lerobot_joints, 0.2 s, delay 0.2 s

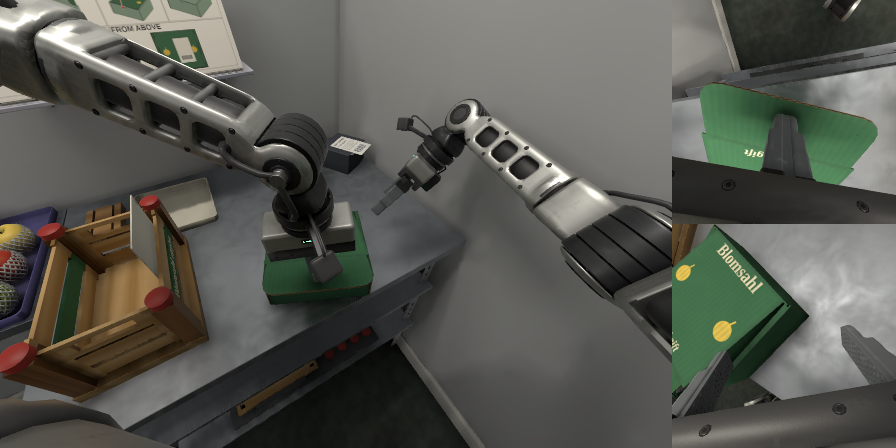R joints 71 6 -58 42 91 -87 136, 559 6 135, -17 58 -80, 92 -18 -33, 108. L joints 114 34 -117 127 -83 64 -74, 329 91 160, 3 -7 -100, -32 94 -8, 0. Torso joints 473. Base. Head 13 46. Camera 119 18 497, 68 15 -72, 22 -98 0
{"right_j1.pos": 71.0, "right_j2.pos": 6.4, "right_j3.pos": -57.6, "right_j4.pos": 42.3, "right_j5.pos": 91.2, "right_j6.pos": -86.5, "right_j7.pos": 136.2, "right_grip.pos": 98, "left_j1.pos": 113.6, "left_j2.pos": 34.0, "left_j3.pos": -116.6, "left_j4.pos": 127.1, "left_j5.pos": -83.1, "left_j6.pos": 64.1, "left_j7.pos": -73.8, "left_grip.pos": 0, "t1.pos": 473.1, "forward.pos": 0.0, "left.pos": 0.0, "turn_left.pos": 0.0, "pan.pos": 12.6, "tilt.pos": 45.9}

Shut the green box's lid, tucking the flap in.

{"right_j1.pos": 71.5, "right_j2.pos": 2.3, "right_j3.pos": -56.3, "right_j4.pos": 34.5, "right_j5.pos": 92.5, "right_j6.pos": -86.5, "right_j7.pos": 146.0, "right_grip.pos": 98, "left_j1.pos": 107.2, "left_j2.pos": 25.7, "left_j3.pos": -123.0, "left_j4.pos": 126.6, "left_j5.pos": -93.0, "left_j6.pos": 61.2, "left_j7.pos": -63.9, "left_grip.pos": 0, "t1.pos": 472.5, "forward.pos": 0.0, "left.pos": 0.1, "turn_left.pos": 0.0, "pan.pos": 12.5, "tilt.pos": 45.9}
